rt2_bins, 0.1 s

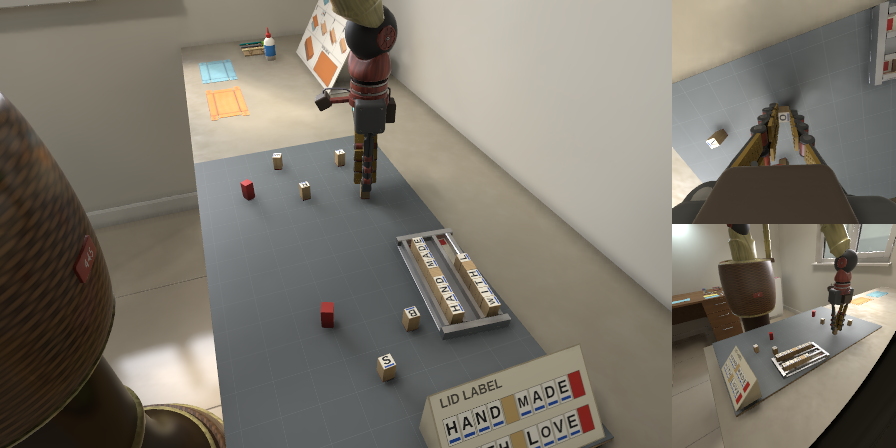R 628 253 56, 0 0 -100, -16 -99 0, 17. Camera 443 -407 522, 14 75 -65, 98 -20 -2

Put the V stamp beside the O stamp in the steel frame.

0 128 127 138 127 127 131 229
